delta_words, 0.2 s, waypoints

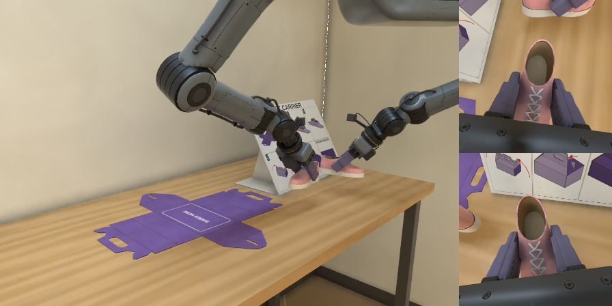R 350 353 1299, -64 72 27, 39 0 92, 42. L 229 350 1191, 45 76 47, 72 0 -69, 43. Base. Camera 450, 0 24 97, 100 0 0

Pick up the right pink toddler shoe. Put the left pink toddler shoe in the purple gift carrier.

R left 1 up 3 near 4 cw 9 close 9 L left 5 up 5 away 3 tipaway 1 ccw 9 close 10 B500500500
